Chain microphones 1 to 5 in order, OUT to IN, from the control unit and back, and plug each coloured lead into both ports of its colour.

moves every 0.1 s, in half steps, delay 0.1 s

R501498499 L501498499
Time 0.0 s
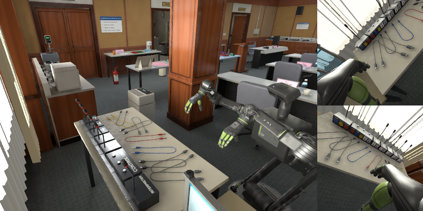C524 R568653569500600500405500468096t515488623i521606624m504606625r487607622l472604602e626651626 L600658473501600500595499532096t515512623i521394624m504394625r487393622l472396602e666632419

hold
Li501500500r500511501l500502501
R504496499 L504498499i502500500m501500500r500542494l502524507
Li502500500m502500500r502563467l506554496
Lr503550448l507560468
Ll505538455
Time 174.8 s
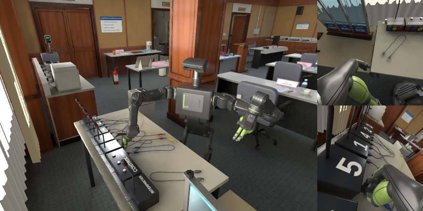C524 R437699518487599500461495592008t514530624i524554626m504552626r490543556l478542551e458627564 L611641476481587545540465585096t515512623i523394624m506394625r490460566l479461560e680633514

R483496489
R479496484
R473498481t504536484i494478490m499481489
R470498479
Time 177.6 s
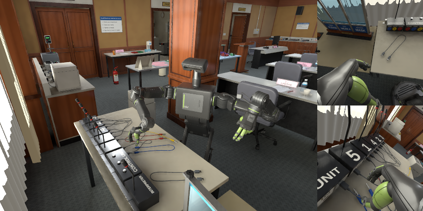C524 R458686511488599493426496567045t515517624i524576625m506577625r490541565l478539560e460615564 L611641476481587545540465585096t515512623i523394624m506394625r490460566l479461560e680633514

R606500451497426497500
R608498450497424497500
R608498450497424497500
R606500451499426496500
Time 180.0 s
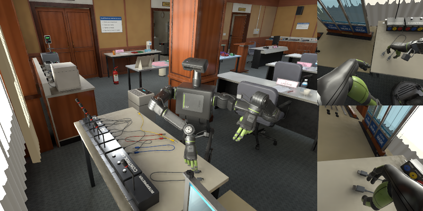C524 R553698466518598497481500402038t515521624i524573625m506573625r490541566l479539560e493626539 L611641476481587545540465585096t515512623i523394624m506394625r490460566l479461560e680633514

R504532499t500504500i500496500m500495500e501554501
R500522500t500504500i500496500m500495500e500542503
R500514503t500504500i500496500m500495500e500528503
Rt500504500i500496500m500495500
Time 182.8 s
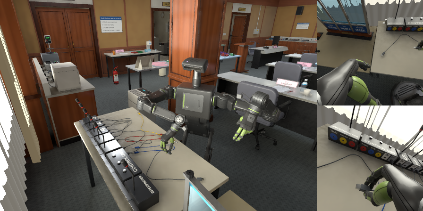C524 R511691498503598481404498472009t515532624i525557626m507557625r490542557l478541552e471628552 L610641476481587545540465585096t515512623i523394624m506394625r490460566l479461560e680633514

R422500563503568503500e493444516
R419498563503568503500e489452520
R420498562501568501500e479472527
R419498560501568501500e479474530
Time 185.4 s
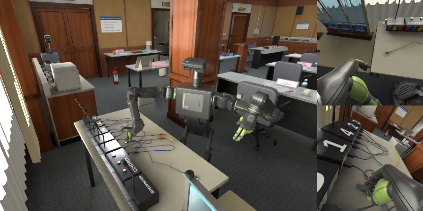C524 R442700537482598499469495595009t515532625i524556626m506556625r490543556l478542551e450621578 L610641476481587545540465585096t515512623i523394624m506394625r490460566l479461560e680633514

R458496471500498497500
R461496474
R470498481t501516495i498491497m500493497
R482498490t501514496
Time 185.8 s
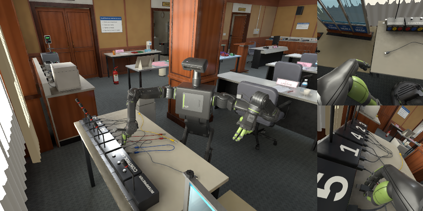C524 R433699531484599499468496595009t515532625i524556626m506556625r490543556l478542551e452622575 L610641476481587545540465585096t515512623i523394624m506394625r490460566l479461560e680633514

R489498494
R492498497i498492497
R493498499
R494500497
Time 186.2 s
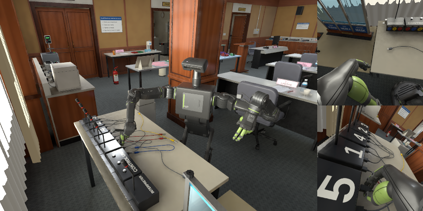C524 R431699529484599499468496594009t515532625i524556626m507556625r490543556l478542551e453623573 L610641476481587545540465585096t515512623i523394624m506394625r490460566l479461560e680633514

R494498497
Rt501515495i498491497
R496498499t501517495m499492497
Rt502519494i498490496m499491496
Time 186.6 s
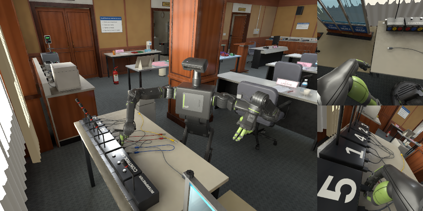C524 R430699529484599499468496595009t515532625i524557626m507556625r490543556l478542551e453623573 L611641476481587545540465585096t515512623i523394624m506394625r490460566l479461560e680633514

Rt502519494i497489496
Rt502523492i497487495m499489495
Rt504533486i496482493m499484492
R496498499t504534484i496481492m499483491
R492496494t504535484
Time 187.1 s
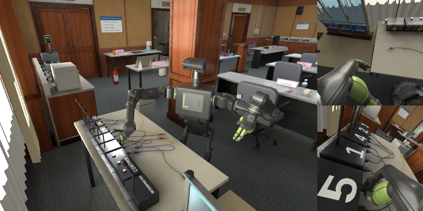C524 R430699529484599499468495595008t515533625i525557626m508556626r490543556l478542551e453624572 L610641476481587545540465585096t515512623i523394624m506394625r490460566l479461560e680633514

R487496490i494480492
R487498490t505528489i496484494m503486493
R485498487t506529488i497483493
R480500483t507532486i497481492m503484492
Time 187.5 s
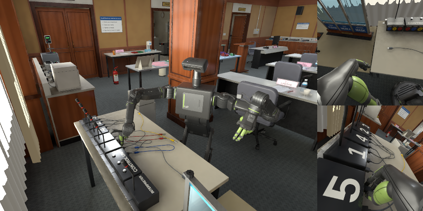C524 R429699527485599500468495595008t512534624i524557627m504556626r490543556l478542551e454625570 L611641476481587545540465585096t515512623i523394624m506394625r490460566l479461560e680633514

R478498480t506535484i494479491m500481490
R480496480
hold
R486500483i498477490m501479489
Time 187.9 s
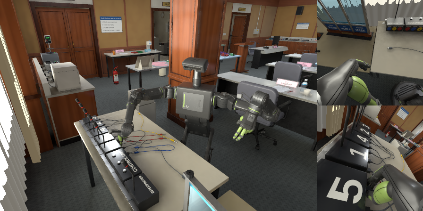C524 R427699526485599501468494595007t511536624i522558627m504558627r490543556l478542551e455625569 L611641476481587545540465585096t515512623i523394624m506394625r490460566l479461560e680633514

R490502484
R497500497
R504500507
R507498510
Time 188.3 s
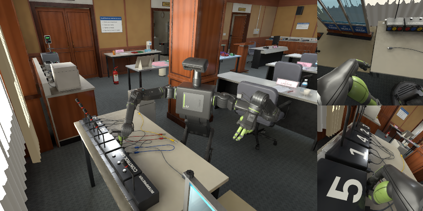C524 R428699527485599501468495595008t513536624i521559627m506558627r490543556l478542551e455625570 L611641476481587545540465585096t515512623i523394624m506394625r490460566l479461560e680633514

R508498509
R508498506
hold
hold
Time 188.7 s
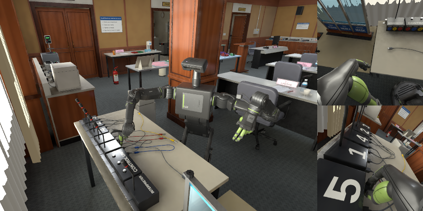C524 R428699527484599499467496594008t515535625i521558627m507557627r490543556l478542551e453624572 L610641475481587545540464585096t515512623i523394624m506394625r490460566l479461560e680633514

R506498506
hold
R503498503t503524490i500485494m498490494r500499502l500499501
R500498500t501502497i502504498m500507498r500499503l501498505
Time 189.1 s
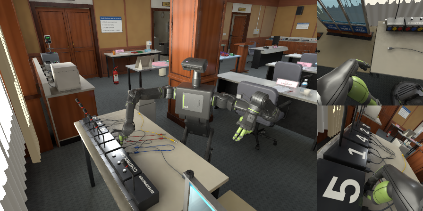C524 R428699527484599499467496594008t515534625i521557627m507556626r490542556l478541551e453624572 L610641476481587545540465585096t515512623i523394624m506394625r490460566l479461560e680633514

Rt500486499i502517499m500519499r500498508
R501494504t500483500i501518499m500521500r500499505l501499507
R508474509t500483501i501515500
R517450514500498500500t500493500i500506499m499505500r500500502l500499502
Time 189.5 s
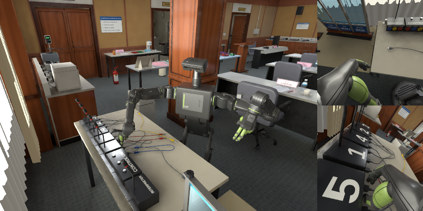C524 R429698528484599499467496594039t515521624i523574626m507575625r490541563l479539558e453624572 L611641476481587545540465585096t515512623i523394624m506394625r490460566l479461560e680633514

R530428524500488500500t500499500i500501500m499500500l500500501e488450537
R538420530500474500500m500499500r500500502e487442549
R537432531500454500500r500500502e485448559
R532448530499434499500
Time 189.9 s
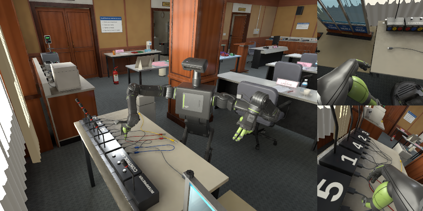C524 R436683532484599496454496589045t515517624i524577625m506577625r490541565l479539559e451614580 L610641476481587545540465585096t515512623i523394624m506394625r490460566l479461560e680633514

R528456526500424497500
R525456523497422497500
R522454523496422496500
R522454523494422494500
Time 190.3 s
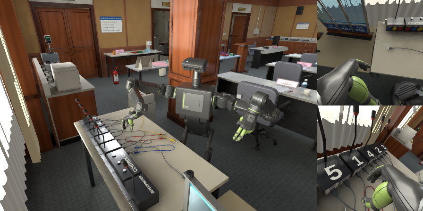C524 R442674537490599486413498550045t515517624i524576625m507577625r490541566l479539560e447607597 L610641476481587545540465585096t515512623i523394624m506394625r490460566l479461560e680633514

R521454521493422490500
R520452520493422487500
R517452520494424486500
R517452517494424483500
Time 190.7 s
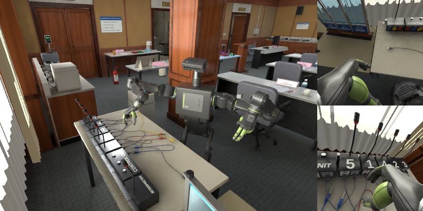C524 R447663541507598480400505494044t515517624i524576625m507577625r490541566l479539560e444612622 L610641476481587545540465585096t515512623i523394624m506394625r490460566l479461560e680633514

R515452516496424479500
R514452514499424476500
R514454511503424475500
R515454510507428473500
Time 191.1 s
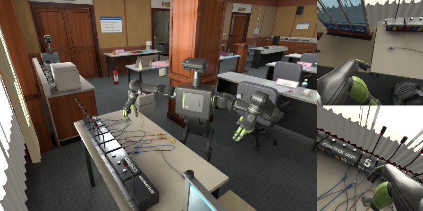C524 R451653545531594488421519441044t515517624i524576625m507577625r490541566l479539560e446623638 L610641476481587545540465585096t515512623i523394624m506394625r490460566l479461560e680633514

R516456507510436473500
R516462507510446479500
R515464510507468487500
R514466511
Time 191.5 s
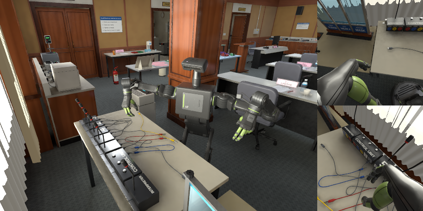C524 R455643548547587513459535416044t515517624i524576625m507577625r490541566l479539560e445619633 L610641476481587545540465585096t515512623i523394624m506394625r490460566l479461560e680633514

R511476509
R506490506500500500500
hold
hold
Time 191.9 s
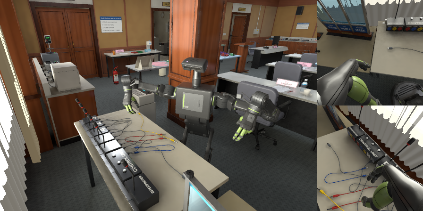C524 R457640549547587514460535416044t515517624i524576625m507577625r490541566l479539560e445618633 L610641476481587545540465585096t515512623i523394624m506394625r490460566l479461560e680633514

R500500500
hold
hold
R501500499
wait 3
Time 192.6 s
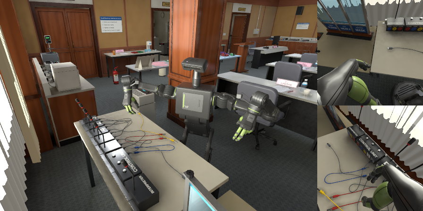C524 R457640548547587514460535416044t515517624i524576625m507577625r490541566l479539560e445618633 L610641476481587545540465585096t515512623i523394624m506394625r490460566l479461560e680633514

B500500497
B502500490
B503500478
B505499466
B506499455
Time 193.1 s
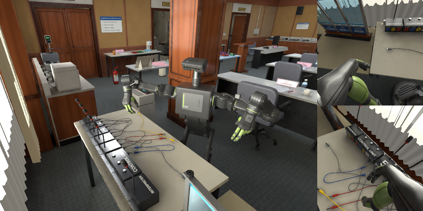C524 R455640552547587512457535417044t515517624i524576625m507577625r490541566l479539560e446618636 L606641474482587546543465583096t515512623i523394624m506394625r490460566l479461560e677633510

B507499447
B508499439
B510498432
B510498427
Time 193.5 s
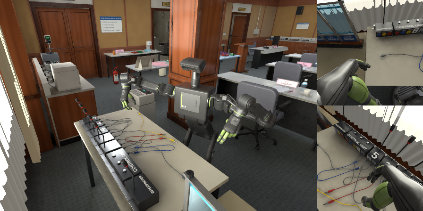C524 R447640568549587505444535425044t515517624i524576625m507577625r490541566l479539560e452618654 L585641468490587548555465576096t515512623i523394624m506394625r490460566l479461560e660633493

B510498424
B510498422
B511498422
B510498424
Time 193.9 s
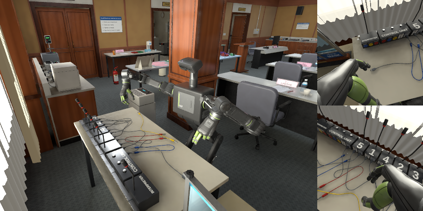C524 R441640594549587493429535439044t515517624i524576625m507577625r490541566l479539560e465618677 L552641466501587549571465561096t515512623i523394624m506394625r490460566l479461560e631633472

B510499429
B509499434
B508499442
B507498450
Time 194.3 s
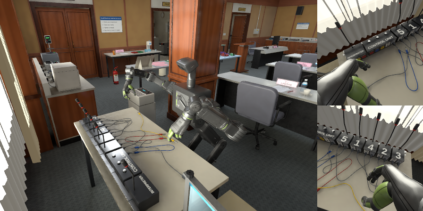C524 R440640620546587483417535456044t515517624i524576625m507577625r490541566l479539560e482618695 L521641471512587548582465544096t515512623i523394624m506394625r490460566l479461560e599633460

B506499460
B504499470
B502500481
hold
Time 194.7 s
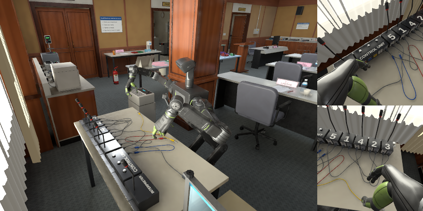C524 R443640635543587477412535467044t515517624i524576625m507577625r490541566l479539560e493618704 L503641477518587546587464533096t515512623i523394624m506394625r490460566l479461560e580633456

hold
hold
hold
hold
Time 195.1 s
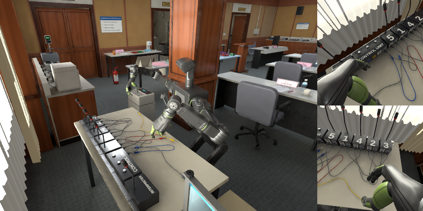C524 R443640637543587477412535468044t515517624i524576625m507577625r490541566l479539560e495618705 L502641477518587546588465532096t515512623i523394624m506394625r490460566l479461560e578633455

L506504500496482504500t500495501i500508501m500506500
L510510499490460507500t500488501i500515501m500512500
L514514500487442507500t500487501i501514501m500512500
L511518503484432507500t500487500i501511500m500512500
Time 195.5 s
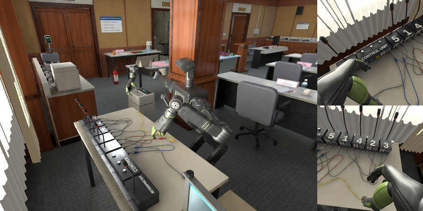C524 R443640637543587477412535468044t515517624i524576625m507577625r490541566l479539560e495618705 L503643477507590544581469551084t515504624i523406626m506403625r490460566l479461560e586631456

L507518504483426506500t500488500i500511500m500512500
L503520506483424503500t500487500i500511500m500512500
L499520507484426501500t500489500i500505500m500512500
L496520507486428500500t500496500i500505500m500505500e425506492
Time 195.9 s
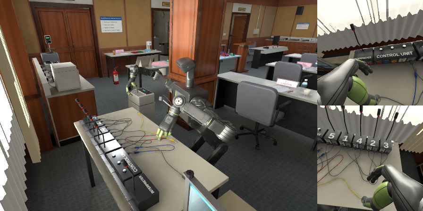C524 R444640637543587477412535468044t515517624i524576625m507577625r490541566l479539560e495618705 L503647477485594532548478585058t515490624i524419626m506416625r490460566l479461560e586631456

Re500500500 L496516507490442499500t500497500m500504500e442482495
Re500502500 L497510506494460497500t499500500i500502500m500501500e467460498
L500508506497466497500t500493499i500503499m500505499r500500498l500499499e482450501
L501508504497468497500t500498500m500502500r500500499e479448504
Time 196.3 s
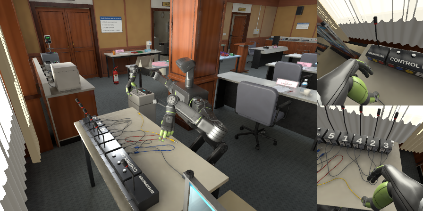C524 R443640637543587477412535468044t515517624i524576625m507577625r490541566l479539560e495618705 L502651478476596516508486599047t515485624i524423626m506423625r490460566l479461560e575628455

L500510506497466497500i500500499m501500500r500500501l501500500e477444506
L497512506496458496500i500499500r500500501e465436510
L497514506496452496500m500499500e457430517
L497514506494444494500i500499501e448432521
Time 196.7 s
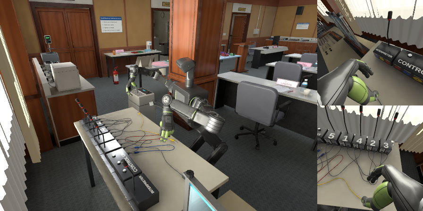C524 R443640637543587477412535468044t515517624i524576625m507577625r490541566l479539560e495618705 L501653479475597506480489597043t515482624i524424625m507424625r490460566l479461560e569616457

L497518506496434493500e436440526
L497520506497426491500e432448531
L499522504499424493500e439448535
L500522503499424493500e447452535
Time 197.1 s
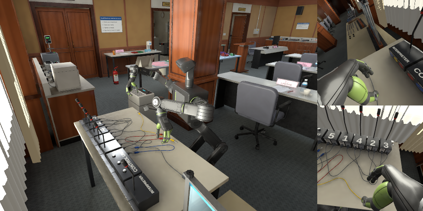C524 R443640637543587477412535468044t515517624i524576625m507577625r490541566l479539560e495618705 L501658480482598490431495572044t515482624i524423626m506424625r490460566l479461560e553600464

L503520500500424494500e456474527
L504520499500424497500
L507522496500422497500
L510522493501422496500
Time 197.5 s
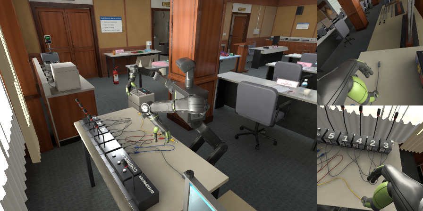C524 R443640637543587477412535468044t515517624i524576625m507577625r490541566l479539560e495618705 L501662479492598483404498529044t515482624i524423626m506424625r490460566l479461560e546597467

L511522492503424497500
L514522489501424499500
L517522489500424500500
L518524487500424500500
